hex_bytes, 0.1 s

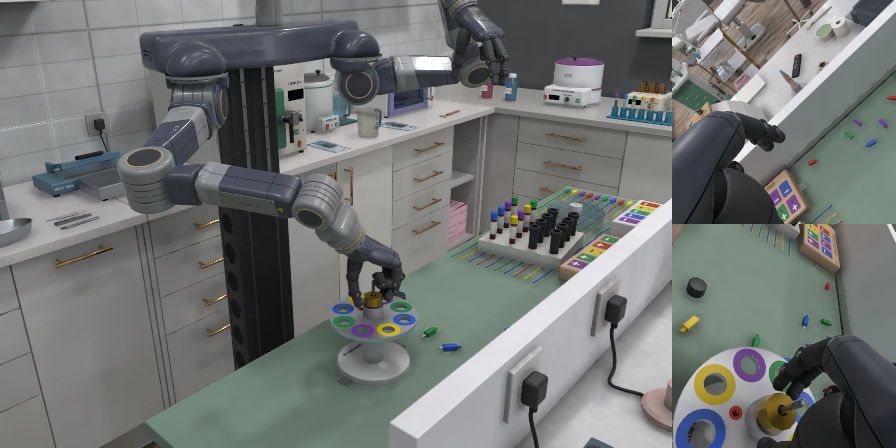R 53 530 959, -1 100 0, 87 1 49, 42, tips 15 18 125, 23 75 125, 6 75 125, -10 40 66, -22 39 59. L 287 192 1282, 0 100 0, -59 0 80, 96, tips 15 12 123, 23 -106 124, 6 -106 125, -10 -40 67, -21 -39 60. Base. Camera 677, -1 38 93, 100 2 0

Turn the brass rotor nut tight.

7F88017F78047FE590918800800800800800800800800800800800800800800800800800800800800800000800800800800800800800800800800800800800800800800800800
